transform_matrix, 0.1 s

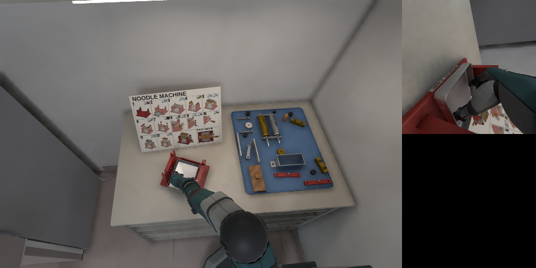R 295 -522 41, -26 -59 -76, 92 -39 -1, 49, tips 18 5 127, 15 94 127, 6 44 74. Base. Camera 252 -144 1012, -5 -53 -85, -100 9 0
matrix: 0.295 0.920 -0.259 0.295 0.705 -0.393 -0.590 -0.522 -0.645 -0.008 -0.764 0.041; gripper: 0.049; thumb: 0.018 0.005 0.127; index: 0.015 0.094 0.127; middle: 0.006 0.044 0.074
base: 0.000 0.000 0.000

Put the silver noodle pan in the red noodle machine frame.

matrix: 0.289 0.919 -0.267 0.290 0.701 -0.393 -0.594 -0.532 -0.651 -0.016 -0.758 0.037; gripper: 0.095; thumb: 0.016 -0.043 0.105; index: 0.015 0.136 0.103
